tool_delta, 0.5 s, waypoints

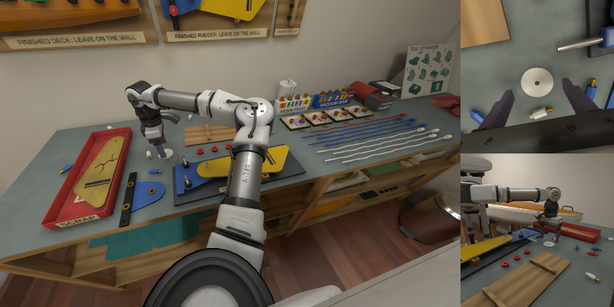R -274 435 469, 0 100 0, 28 0 -96, 80. Base. Camera 474, 0 71 71, 100 0 0

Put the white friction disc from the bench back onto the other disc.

R500500525 B500500500
